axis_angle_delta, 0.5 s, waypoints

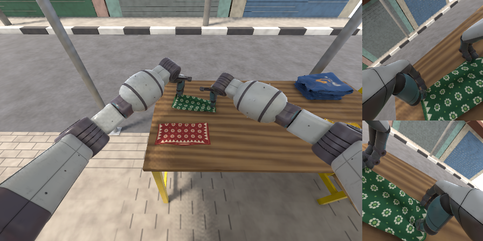R 893 -199 823, 4 -1 -100, 98 -18 4, 41, tips 21 27 153, 30 91 155, 5 87 155. L 932 9 863, 1 0 -100, -98 22 -1, 0, tips 22 -53 151, 30 -70 153, 6 -67 152. Base. Head 0 48. Camera 205 0 1416, 67 0 -74, 0 -100 0

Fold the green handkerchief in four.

right position: 0.0 0.0 -0.1; rotation: 0.12 0.99 0.00 2.1; gripper: 1.4; thumb: 0.1 2.0 -0.3; index: 0.0 -1.2 -0.2; middle: 0.1 -0.6 -0.2
left position: 0.0 0.0 0.0; gripper: 0.0; thumb: 0.2 -1.9 -0.7; index: -0.1 1.5 -0.6; middle: 0.0 0.4 -0.2
base: 0.0 0.0 0.0
head: -0.1 0.0
